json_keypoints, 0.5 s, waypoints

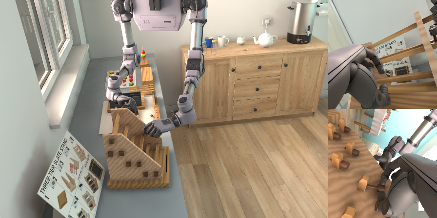R 498 -74 246, 95 20 -23, -19 98 9, 3, tips 16 32 108, 22 57 110, 5 44 68, -12 42 60, -27 39 54. L 576 57 193, 22 -60 -77, -59 55 -60, 11, tips 15 -28 108, 22 -65 109, 5 -44 74, -11 -40 66, -27 -38 59. Base. Camera 1788 490 1083, -83 -24 -50, -24 97 -6
{"right": {"points": [384.1, -98.5, 273.3, 500.6, -85.6, 245.1, 496.2, -62.7, 247.3], "thumb": [15.7, 32.5, 108.2], "index": [21.8, 57.5, 109.6], "middle": [5.0, 44.3, 67.6], "ring": [-11.6, 41.8, 59.5], "little": [-27.4, 39.0, 54.2]}, "left": {"points": [549.2, 128.5, 285.2, 567.0, 65.2, 183.7, 585.0, 48.4, 201.9], "thumb": [15.3, -28.4, 108.5], "index": [22.5, -64.5, 109.1], "middle": [5.0, -43.6, 73.8], "ring": [-11.3, -39.8, 66.0], "little": [-27.1, -37.7, 59.2]}, "base": [0.0, 0.0, 0.000]}

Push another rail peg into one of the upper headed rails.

{"right": {"points": [384.7, -101.0, 266.5, 500.9, -86.4, 238.4, 497.2, -66.8, 240.3], "thumb": [16.4, 35.0, 107.2], "index": [21.8, 54.6, 108.4], "middle": [5.0, 44.3, 67.7], "ring": [-11.8, 41.9, 59.1], "little": [-27.8, 39.2, 53.7]}, "left": {"points": [549.2, 128.7, 285.3, 566.9, 65.4, 183.8, 584.8, 48.7, 201.9], "index": [22.0, -63.9, 109.1], "middle": [5.0, -43.6, 73.7], "ring": [-11.5, -39.7, 65.3], "little": [-27.3, -37.3, 58.5]}, "base": [-0.1, 0.1, 0.000]}
